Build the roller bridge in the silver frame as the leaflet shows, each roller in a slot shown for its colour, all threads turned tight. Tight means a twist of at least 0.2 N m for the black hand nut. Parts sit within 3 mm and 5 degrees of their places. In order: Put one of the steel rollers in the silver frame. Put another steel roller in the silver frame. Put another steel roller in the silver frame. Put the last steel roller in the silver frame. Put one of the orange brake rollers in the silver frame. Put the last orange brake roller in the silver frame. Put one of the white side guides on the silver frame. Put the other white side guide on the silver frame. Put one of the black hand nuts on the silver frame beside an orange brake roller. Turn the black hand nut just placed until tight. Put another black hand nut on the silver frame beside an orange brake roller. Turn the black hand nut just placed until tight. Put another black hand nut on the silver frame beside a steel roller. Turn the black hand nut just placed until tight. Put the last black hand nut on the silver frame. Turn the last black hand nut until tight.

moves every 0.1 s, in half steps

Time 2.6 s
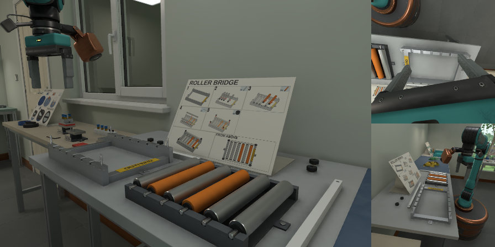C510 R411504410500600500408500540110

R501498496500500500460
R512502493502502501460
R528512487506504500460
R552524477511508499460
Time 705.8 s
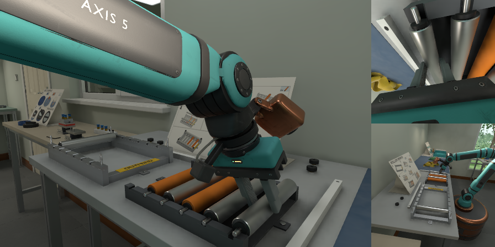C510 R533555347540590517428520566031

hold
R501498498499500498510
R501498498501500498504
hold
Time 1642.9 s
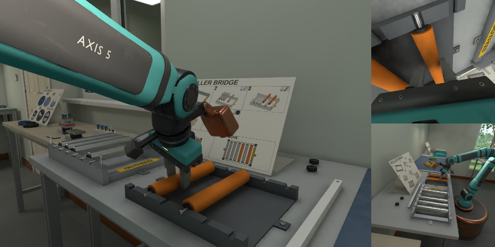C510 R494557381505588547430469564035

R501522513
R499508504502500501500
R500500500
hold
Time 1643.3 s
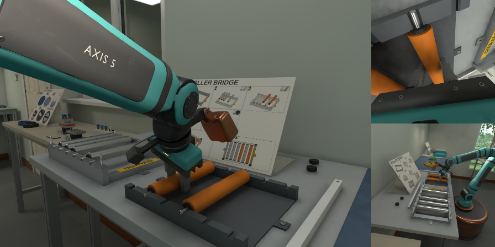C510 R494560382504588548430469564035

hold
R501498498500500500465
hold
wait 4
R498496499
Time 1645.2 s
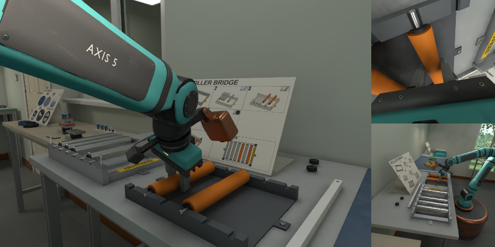C510 R494560383505588547430470565032

hold
hold
hold
R488484507
hold
hold
hold
hold
hold
hold
hold
hold
hold
hold
R488482507
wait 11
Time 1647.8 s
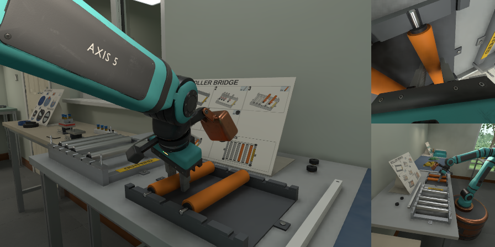C510 R494560383505589546430470565032

hold
hold
hold
hold
R487482509
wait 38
R487482509
hold
hold
hold
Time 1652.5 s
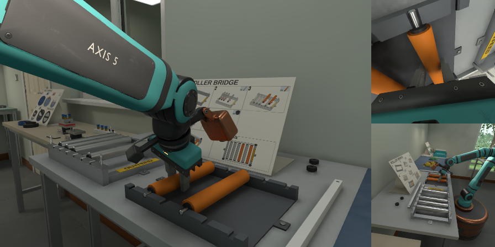C510 R494559383505589546430470565032

hold
hold
hold
hold
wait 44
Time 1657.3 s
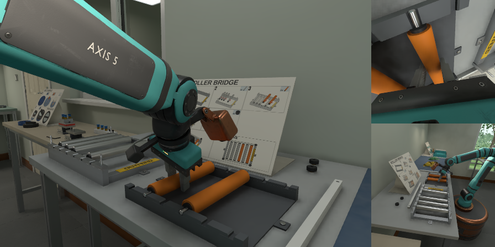C510 R494559383505589546430470565032

hold
hold
hold
hold
hold
hold
hold
hold
hold
hold
hold
hold
hold
hold
hold
hold
hold
hold
hold
hold
R487482509
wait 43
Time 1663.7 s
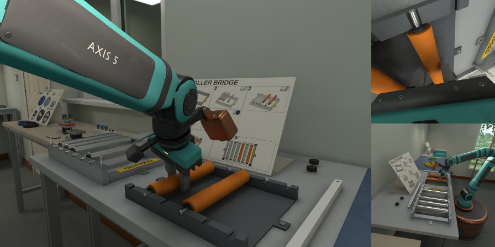C510 R494559383505589546430470565032

hold
hold
hold
hold
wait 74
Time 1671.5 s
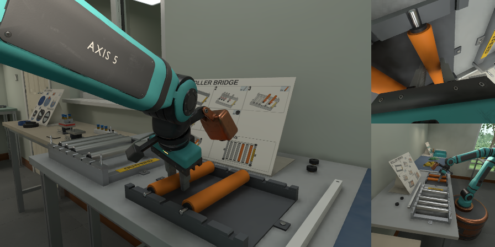C510 R494559383505589546430470565032

hold
hold
hold
hold
hold
hold
hold
R487482509
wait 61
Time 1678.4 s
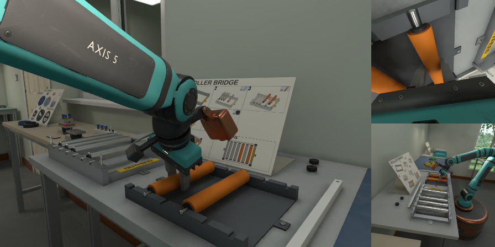C510 R494559383505589546430470565032

hold
hold
hold
hold
hold
hold
hold
hold
hold
hold
hold
hold
hold
hold
hold
hold
hold
hold
hold
hold
hold
hold
R487482509
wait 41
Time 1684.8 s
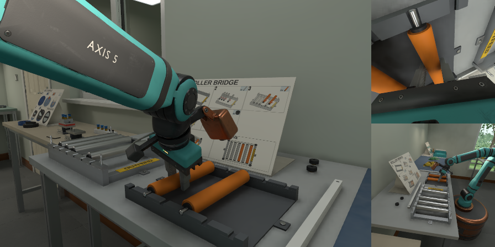C510 R494559383505589546430470565032

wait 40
R488482507
hold
hold
hold
hold
hold
hold
hold
hold
hold
hold
hold
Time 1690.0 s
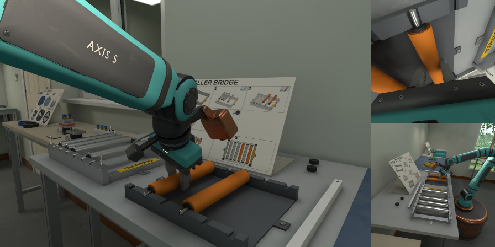C510 R494559382505589546430470565031

hold
hold
hold
hold
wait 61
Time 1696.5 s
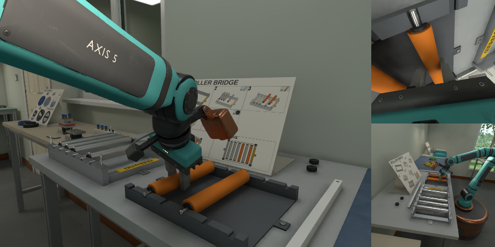C510 R494559382505589546430470565031

hold
hold
hold
hold
hold
hold
hold
hold
hold
hold
hold
hold
hold
R487484509
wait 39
R487484509
hold
hold
hold
hold
hold
hold
hold
hold
hold
hold
hold
hold
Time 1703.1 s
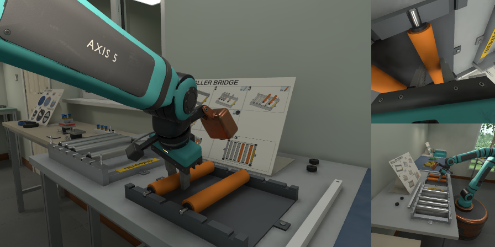C510 R494558382506589546430471565031

hold
hold
hold
hold
hold
hold
hold
hold
hold
hold
hold
hold
hold
hold
hold
hold
hold
hold
R485484508
hold
R485482508
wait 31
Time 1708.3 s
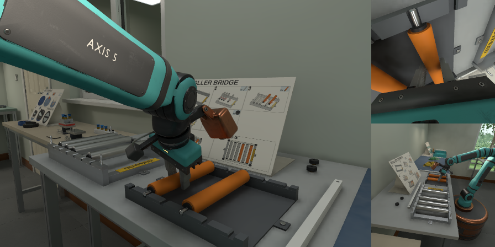C510 R494558382506589546430471565032

hold
hold
hold
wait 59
R487484509
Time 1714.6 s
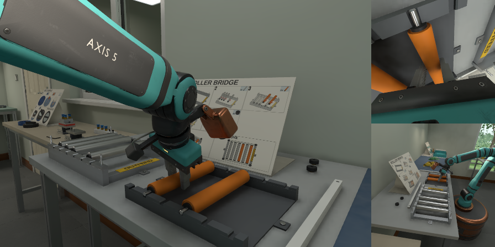C510 R494558382506589546430471565031

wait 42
R485484508
hold
hold
hold
hold
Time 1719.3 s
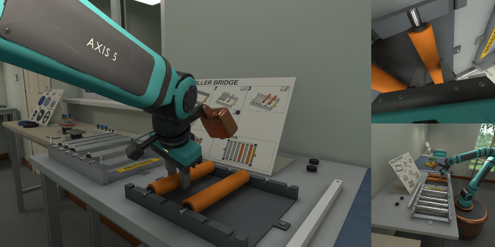C510 R494558382506589546430471565031

hold
hold
hold
hold
hold
hold
hold
hold
hold
hold
hold
hold
hold
hold
hold
hold
hold
R487482509
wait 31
R487482509
hold
hold
hold
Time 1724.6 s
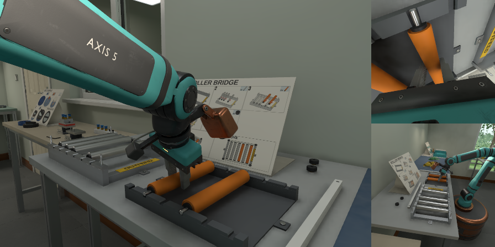C510 R494558382506589546430471565031

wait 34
R487482509
hold
hold
hold
hold
hold
hold
hold
hold
hold
hold
R487480509
hold
hold
hold
hold
hold
hold
hold
hold
hold
hold
hold
hold
hold
hold
hold
hold
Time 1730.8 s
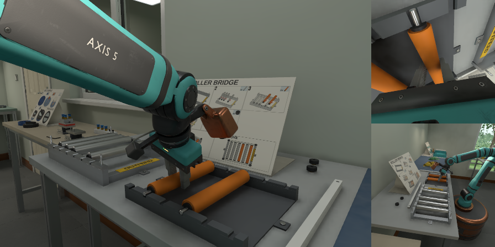C510 R494558382506589546430471565031

hold
hold
hold
hold
hold
hold
hold
hold
hold
hold
hold
hold
hold
hold
hold
hold
hold
hold
hold
hold
R487480509
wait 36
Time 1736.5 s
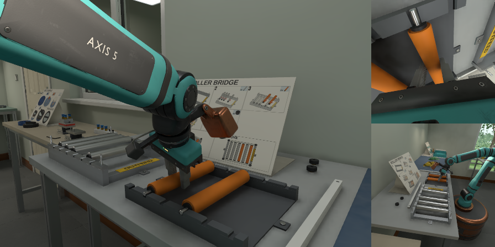C510 R494558382506589545430471565031

hold
hold
hold
hold
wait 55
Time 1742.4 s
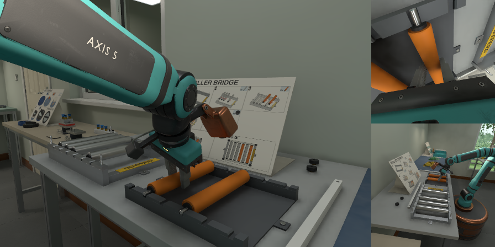C510 R494558382506589545430471565031

hold
hold
R485480508
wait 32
R487480509
hold
hold
hold
hold
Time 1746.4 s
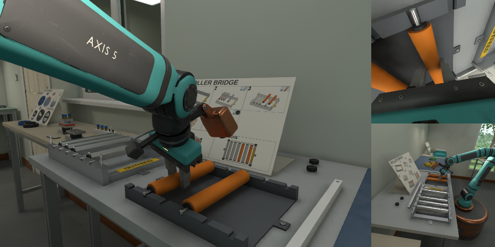C510 R494558382506589545430471565031

hold
hold
hold
hold
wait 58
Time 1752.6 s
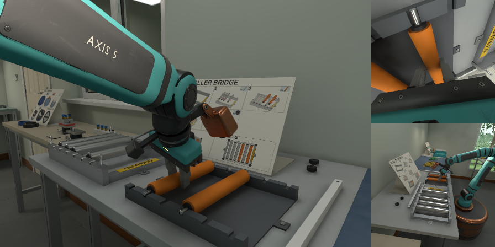C510 R494557382506589545430471565031

hold
hold
hold
hold
hold
hold
hold
hold
hold
hold
hold
hold
hold
R487480509
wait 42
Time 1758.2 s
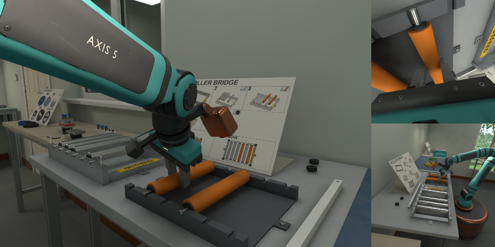C510 R494557382506589545430471565031

hold
hold
R488480507
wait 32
R487480509
hold
hold
R485478508
hold
hold
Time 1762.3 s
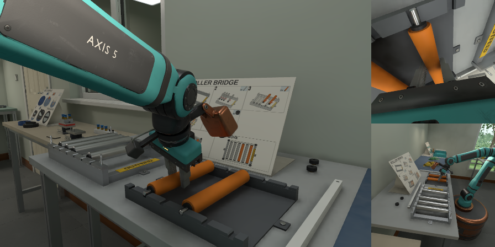C510 R494557382506589545430471565031

hold
hold
hold
hold
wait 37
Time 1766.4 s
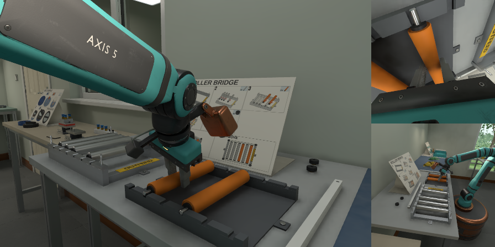C510 R494557382506589545430471565032

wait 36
R487478509
hold
hold
hold
hold
hold
hold
hold
hold
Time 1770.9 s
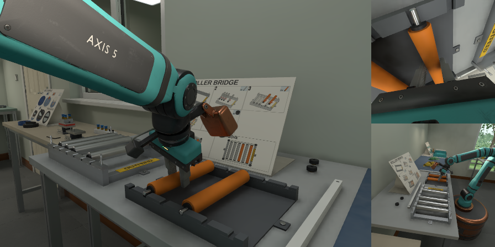C510 R494557382506589545430471565032

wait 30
R487478509
hold
hold
hold
hold
hold
hold
hold
hold
hold
hold
hold
hold
hold
hold
hold
hold
hold
hold
hold
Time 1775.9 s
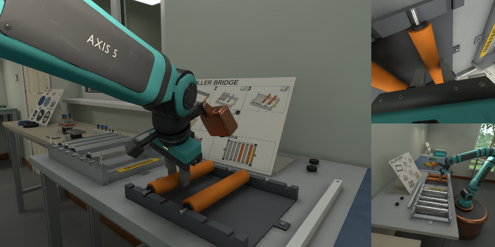C510 R494557382506589545430471565032

hold
hold
hold
hold
hold
hold
hold
hold
hold
hold
hold
hold
hold
hold
hold
hold
hold
hold
hold
hold
hold
hold
hold
R487478509
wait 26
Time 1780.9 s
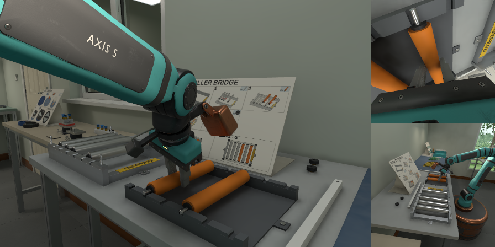C510 R494557382506589545430471565032

hold
hold
hold
hold
hold
hold
hold
hold
hold
hold
hold
hold
hold
hold
hold
R488478507
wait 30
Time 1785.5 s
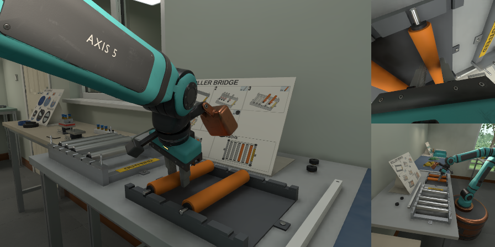C510 R494557382506589545430471565032

hold
hold
hold
hold
hold
R485478508
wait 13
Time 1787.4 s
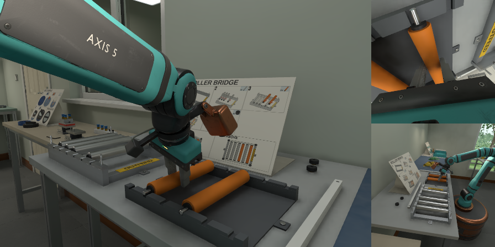C510 R494557383506589545430471565032

hold
hold
hold
hold
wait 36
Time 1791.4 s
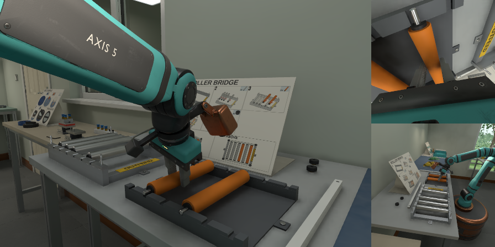C510 R494557382506589545430471565032

hold
hold
hold
hold
hold
hold
hold
R485478508
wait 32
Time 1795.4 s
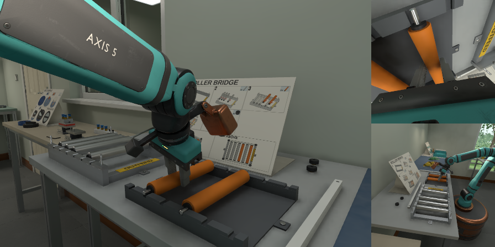C510 R494557383506589545430471565032

hold
hold
hold
hold
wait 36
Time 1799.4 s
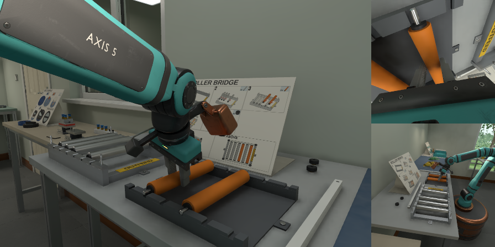C510 R494556383506589545430471565032

hold
hold
hold
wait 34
R488478507
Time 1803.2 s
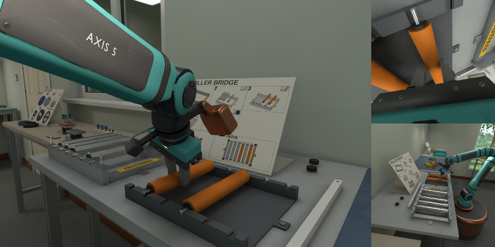C510 R494556383506589545430471565032

hold
hold
hold
hold
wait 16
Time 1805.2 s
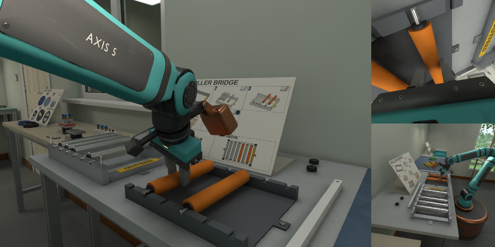C510 R494556383506589546430471565032

hold
hold
hold
hold
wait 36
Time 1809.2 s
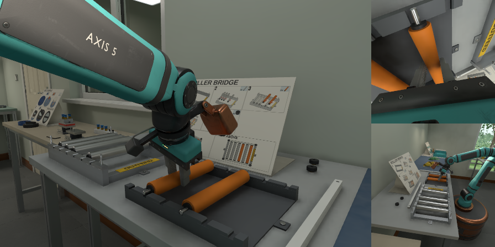C510 R494556383506589545430471565031

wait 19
R486478506
hold
hold
hold
hold
hold
hold
hold
hold
hold
hold
hold
hold
hold
hold
hold
hold
hold
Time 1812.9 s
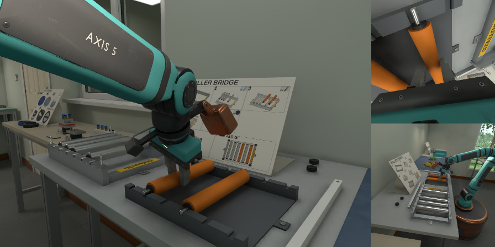C510 R494556383506589545430471565031

hold
hold
hold
hold
hold
hold
hold
hold
R485478508
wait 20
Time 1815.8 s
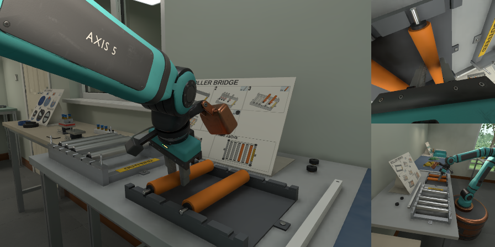C510 R494556383506589545430471565032

hold
hold
hold
hold
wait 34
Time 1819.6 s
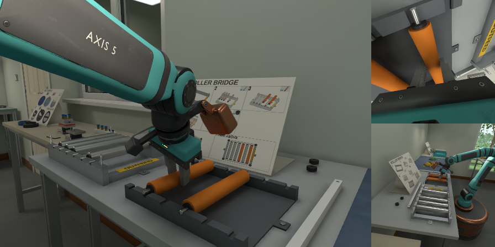C510 R494556383506589545430471565031

hold
hold
hold
hold
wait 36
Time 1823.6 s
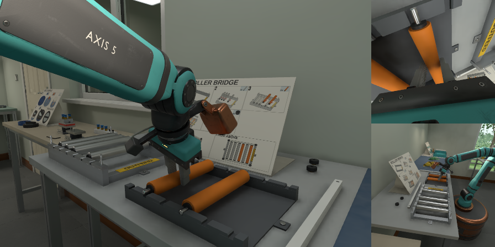C510 R494556383506589545430472565031

hold
hold
hold
hold
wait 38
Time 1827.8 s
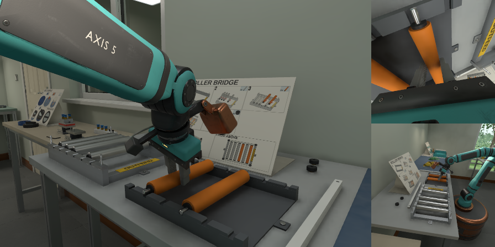C510 R494556383506589545430472565031

hold
R487480509
hold
R488478507
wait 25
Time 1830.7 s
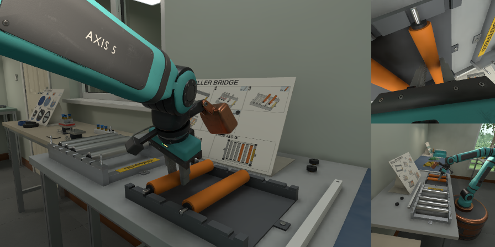C510 R494556383506589545430471565031

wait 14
R488478507
hold
hold
R485476508
hold
hold
